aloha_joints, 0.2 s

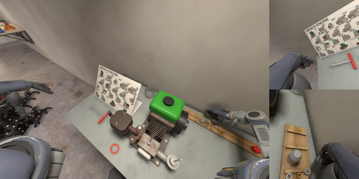R joints 85 58 -78 59 90 -63 -64, 451 -526 42, 0 0 -100, 90 43 0, 15, tips 17 26 107, 17 68 107, 6 44 74, -10 40 66, -21 39 59. L joints 102 72 -39 110 94 -107 -7, 298 433 363, 0 0 -100, -98 17 0, 96, tips 15 12 123, 21 -106 124, 4 -106 125, -13 -107 122, -28 -104 102. Torso joints 556. Base. Head 5 47. Camera 111 6 677, 68 6 -73, 8 -100 0
[1.784, 1.257, -0.677, 1.926, 1.649, -1.866, -0.130, 1.00, 0.015, 0.012, 0.123, 0.021, -0.106, 0.124, 0.004, -0.106, 0.125, -0.013, -0.107, 0.122, -0.028, -0.104, 0.102, 1.489, 1.014, -1.355, 1.027, 1.566, -1.102, -1.110, 0.15, 0.017, 0.026, 0.107, 0.017, 0.068, 0.107, 0.006, 0.044, 0.074, -0.010, 0.040, 0.066, -0.021, 0.039, 0.059, 0.556, 0.000, 0.000, 0.000, 0.081, 0.821]

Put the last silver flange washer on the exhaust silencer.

[1.784, 1.257, -0.678, 1.926, 1.648, -1.866, -0.130, 1.00, 0.015, 0.012, 0.123, 0.021, -0.106, 0.124, 0.004, -0.106, 0.125, -0.013, -0.107, 0.122, -0.028, -0.104, 0.102, 1.483, 1.008, -1.353, 1.014, 1.564, -1.098, -1.113, 0.16, 0.017, 0.026, 0.107, 0.017, 0.068, 0.107, 0.006, 0.044, 0.073, -0.010, 0.040, 0.066, -0.021, 0.039, 0.060, 0.556, 0.000, 0.000, 0.000, 0.080, 0.821]
